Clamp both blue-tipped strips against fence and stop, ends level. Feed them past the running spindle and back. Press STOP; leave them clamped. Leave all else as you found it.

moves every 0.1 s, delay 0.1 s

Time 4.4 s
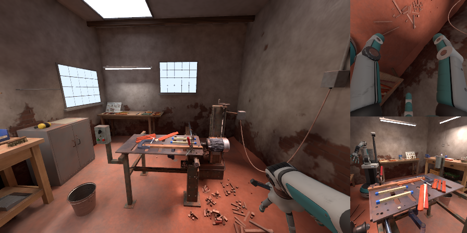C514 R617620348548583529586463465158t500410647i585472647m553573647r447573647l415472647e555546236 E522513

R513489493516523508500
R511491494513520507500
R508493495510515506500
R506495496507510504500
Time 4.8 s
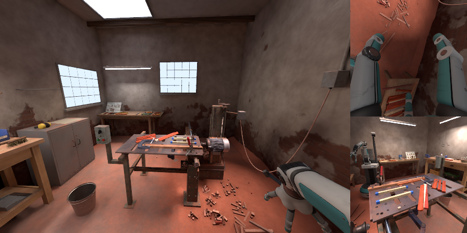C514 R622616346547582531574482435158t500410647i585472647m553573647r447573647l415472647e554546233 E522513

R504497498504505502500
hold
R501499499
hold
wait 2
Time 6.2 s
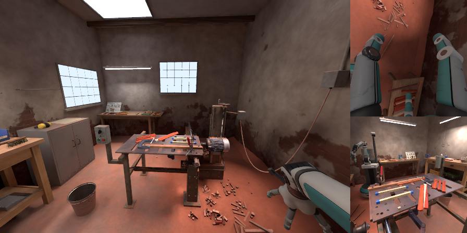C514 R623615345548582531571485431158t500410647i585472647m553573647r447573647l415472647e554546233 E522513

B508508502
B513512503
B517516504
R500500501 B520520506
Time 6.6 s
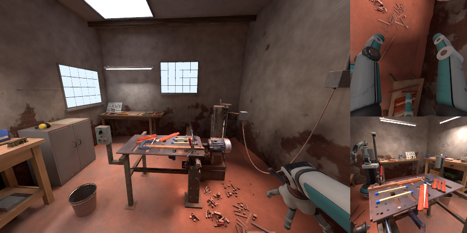C514 R623615345548582532571486431158t500410647i585472647m553573647r447573647l415472647e554546232 E522513

B524524507
B528527507
B531530508
B534533509
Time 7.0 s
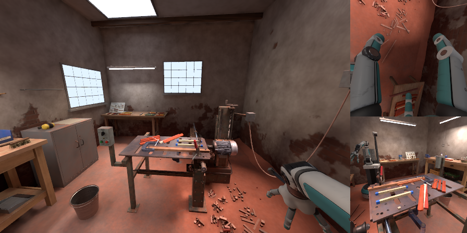C514 R623615345548582531571485431158t500410647i585472647m553573647r447573647l415472647e554546233 E522513

B537537510
B541540510
B543542511
B545544512
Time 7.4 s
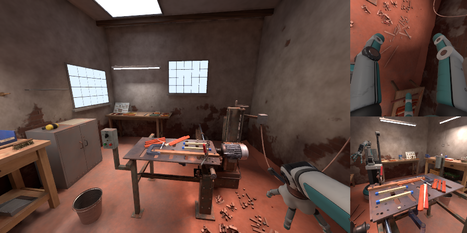C514 R623615345548582531571485431158t500410647i585472647m553573647r447573647l415472647e554546233 E522513

B547546513
B549548513
B550550513
B551551513
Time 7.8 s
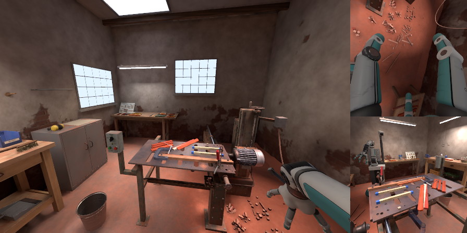C514 R623615345548582531571485431158t500410647i585472647m553573647r447573647l415472647e554546233 E522513

B553552514
B553552514
B553552514
B553552514
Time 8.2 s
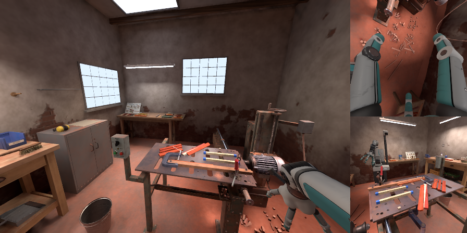C514 R623615345548582531571485431158t500410647i585472647m553573647r447573647l415472647e554546233 E522513

B553552514
B552551514
B551550513
B550549513
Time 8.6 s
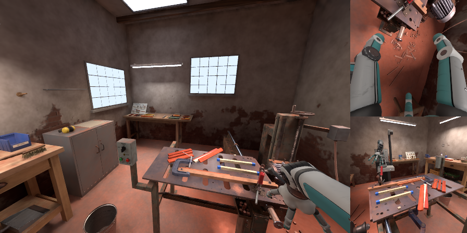C514 R623615345548582531571485431158t500410647i585472647m553573647r447573647l415472647e554546233 E522513

B548548513
B546546512
B544543511
B542540511
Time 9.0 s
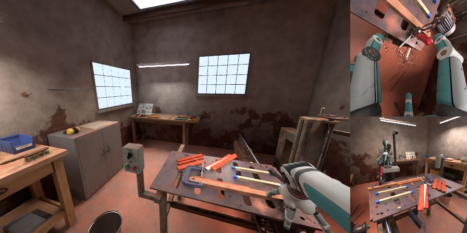C514 R623615345548582531571485431158t500410647i585472647m553573647r447573647l415472647e554546233 E522513

B539538511
B536535510
B532532508
B529529507
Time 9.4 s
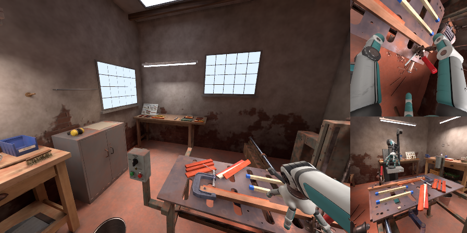C514 R623615345548582531571485431158t500410647i585472647m553573647r447573647l415472647e554546233 E522513

B526525507
B523521506
B518518505
B514514504
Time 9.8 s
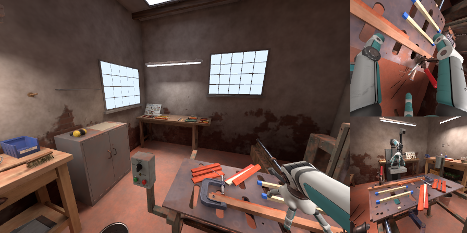C514 R623615345548582531571485431158t500410647i585472647m553573647r447573647l415472647e554546233 E522513

B510510503
B507506501
B504503501
B509505502
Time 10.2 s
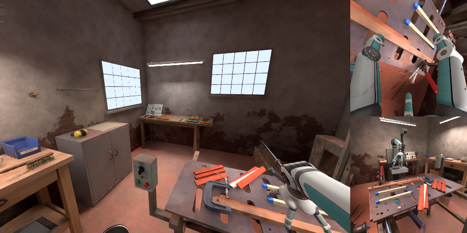C514 R623615345548582531571485431158t500410647i585472647m553573647r447573647l415472647e554546232 E522513

B520512505
B533521507
B543527509
B547529510
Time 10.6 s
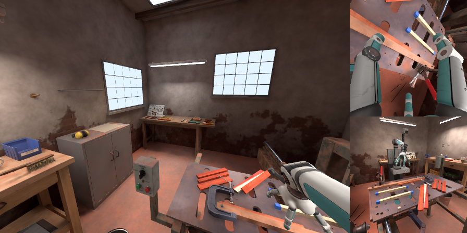C514 R623615345548582532571486431158t500410647i585472647m553573647r447573647l415472647e554546234 E522513

B545528510
B539524509
B529518507
B516510504
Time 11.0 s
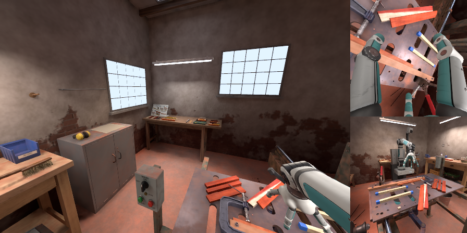C514 R623615345548582531571485431158t500410647i585472647m553573647r447573647l415472647e554546232 E522513

hold
hold
hold
hold
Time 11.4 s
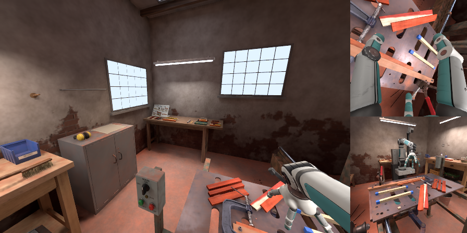C514 R623615345548582531571486431158t500410647i585472647m553573647r447573647l415472647e554546233 E522513

hold
hold
hold
E498502
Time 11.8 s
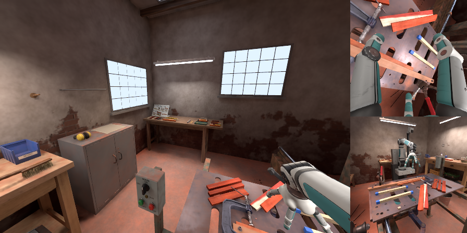C514 R623615345548582531571485431158t500410647i585472647m553573647r447573647l415472647e554546233 E522513

E481518
E452545
E421574
E404590
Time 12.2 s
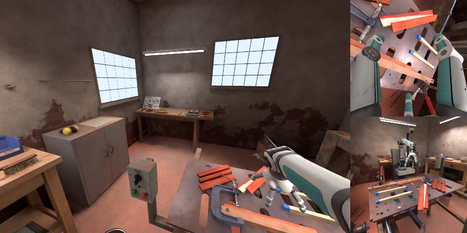C522 R602612363542582539581485443158t500410647i585472647m553573647r447573647l415472647e552542241 E512522

E408586
E434561
hold
hold
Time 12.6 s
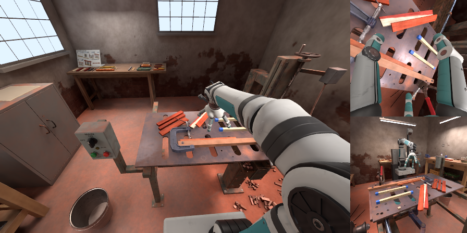C539 R554605389528582550595485472158t500410647i585472647m553573647r447573647l415472647e545535258 E494539

hold
hold
hold
hold
R505502506500501500500
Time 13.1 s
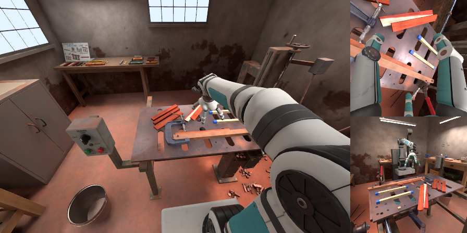C540 R551604390527582550595485473158t500410647i585472647m553573647r447573647l415472647e544535259 E493540

R511506514
R517510522500502500500
R521512528500503499500
R525514535500504499500
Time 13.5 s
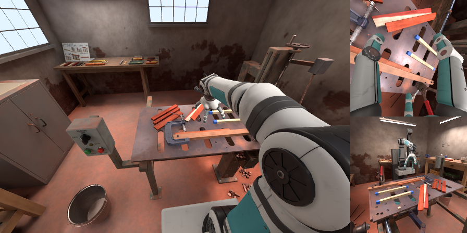C540 R557608399529582549594485470158t500410647i585472647m553573647r447573647l415472647e544535269 E493540

R528516538499504499500
R529517540499504499500
R529517540500504499500
R529519538501505499500
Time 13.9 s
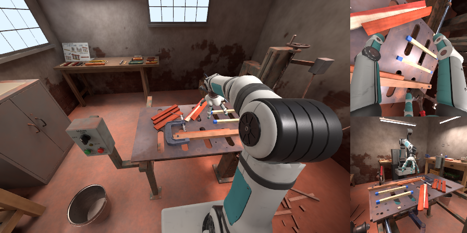C540 R568615414532583546592483465158t500410647i585472647m553573647r447573647l415472647e544537284 E493540

R527520535501505499500
R522524528
R516528520
R511526511
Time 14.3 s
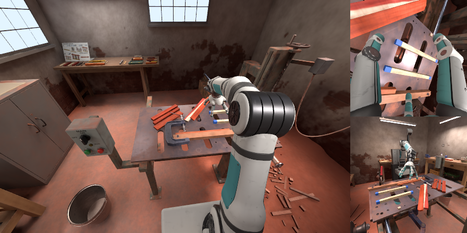C540 R579627429535582544590483460158t500410647i585472647m553573647r447573647l415472647e547545304 E493540

R506521505
R502511501
R501503500500500500500
hold
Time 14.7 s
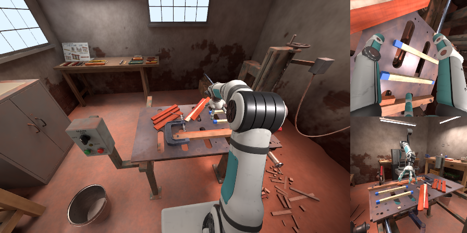C540 R580633430535582545590483460158t500410647i585472647m553573647r447573647l415472647e548547307 E493540

R500499499
hold
hold
hold
R500498499
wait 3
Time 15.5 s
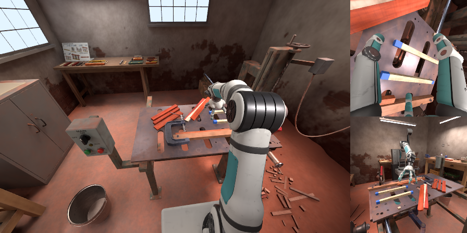C540 R580632430535582545590483460158t500410647i585472647m553573647r447573647l415472647e548547307 E493540

R502507499
R504515500
R504518500
R504516499
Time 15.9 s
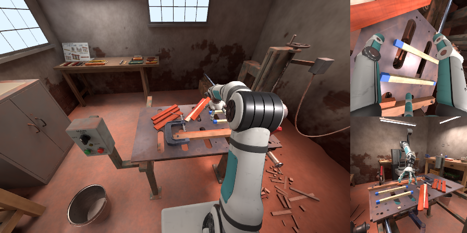C540 R581637431535582545590483460158t500410647i585472647m553573647r447573647l415472647e549547308 E493540

R506511499
R509507499
R512503500
R516500500
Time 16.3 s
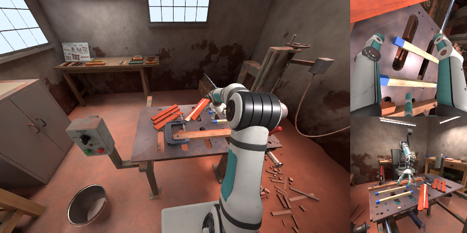C540 R585642431535582545590483460158t500410647i585472647m553573647r447573647l414472647e550549310 E493540

R520499500
R524499499
R525499500
R525499500
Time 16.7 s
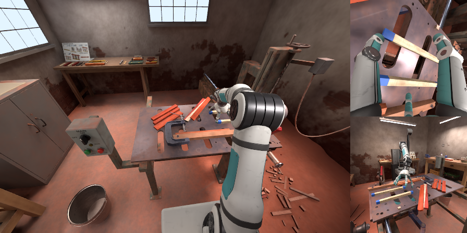C540 R593642431535582544590483460158t500410647i585472647m553573647r447573647l414472647e552549311 E493540

R525499500
R524499499
R519499499
R513497500
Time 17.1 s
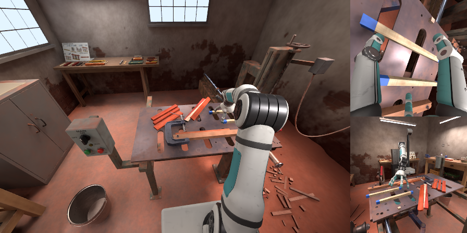C540 R604642431535582545590483460158t500410647i585472647m553573647r447573647l414472647e557551312 E493540

R505490500
R498482500
R490475504
R483473512
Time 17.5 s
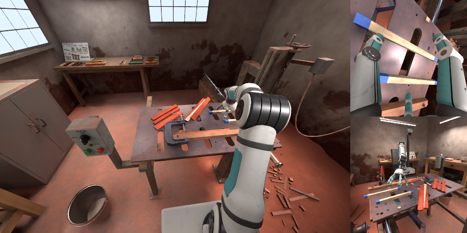C540 R604637432535582545590483460158t500410647i585472647m553573647r447573647l414472647e557550311 E493540

R475481523
R470492532
R468498535
R469500533
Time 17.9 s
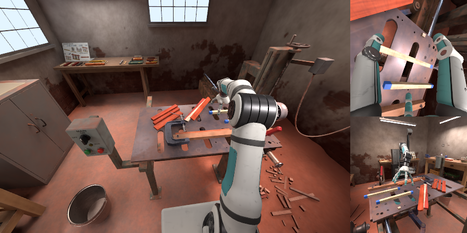C540 R593630443535582544590483460158t500410647i585472647m553573647r447573647l414472647e554553316 E493540

R471501530
R474502528
R479502522
R486502516
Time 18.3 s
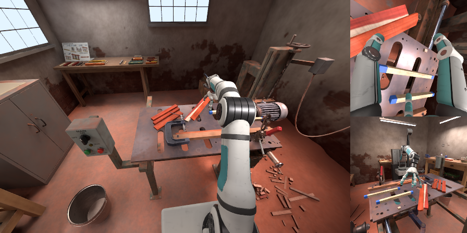C540 R581631456535582544590483460158t500410647i585472647m553573647r447573647l414472647e550562327 E493540

R493500507
hold
R500498499
hold
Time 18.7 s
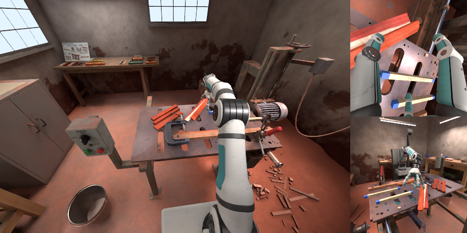C540 R578632459535582545590483460158t500410647i585472647m553573647r447573647l414472647e549566330 E493540

R501501500
R503507500
R504513500
R504517500
